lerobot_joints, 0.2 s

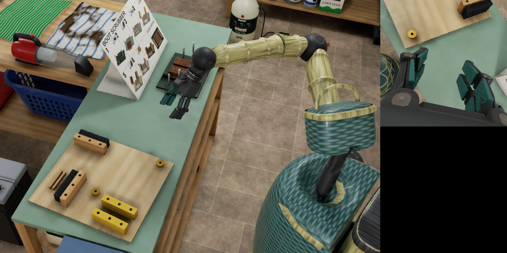R joints 106 49 92 116 106 66 -1, 681 -54 161, 19 49 -85, 93 -37 0, 67. Torso joints 492. Camera -99 867 1417, 40 -53 -75, -76 -65 5
{"j1.pos": 106.1, "j2.pos": 49.3, "j3.pos": 91.7, "j4.pos": 115.6, "j5.pos": 106.1, "j6.pos": 66.0, "j7.pos": -0.9, "grip.pos": 60, "t1.pos": 491.8}

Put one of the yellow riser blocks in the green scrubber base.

{"j1.pos": 107.2, "j2.pos": 45.8, "j3.pos": 90.3, "j4.pos": 119.7, "j5.pos": 98.5, "j6.pos": 60.8, "j7.pos": 14.7, "grip.pos": 60, "t1.pos": 490.2}
